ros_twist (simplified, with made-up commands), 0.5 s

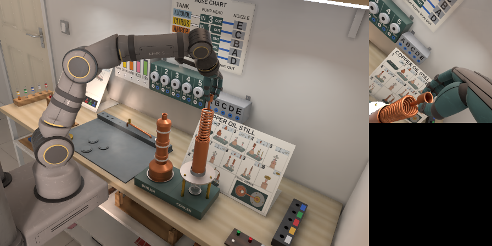R 454 -284 1222, 0 0 -100, 99 -11 0, 12, tips 13 27 105, 20 53 105, 6 51 105. Base. Camera -289 -685 1590, 73 48 -49, 59 -80 9

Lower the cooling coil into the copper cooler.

twist: {linear: {x: 0.001, y: 0.005, z: -0.111}, angular: {x: 0.00, y: 0.00, z: 0.00}}
gripper: {position: 0.000}
thumb: {thumb_x: 0.000, thumb_y: 0.000, thumb_z: 0.000}
index: {index_x: 0.000, index_y: 0.000, index_z: 0.000}
middle: {middle_x: 0.000, middle_y: 0.000, middle_z: 0.000}
cmd_vel: {linear: {x: 0.000, y: 0.000}, angular: {z: 0.000}}
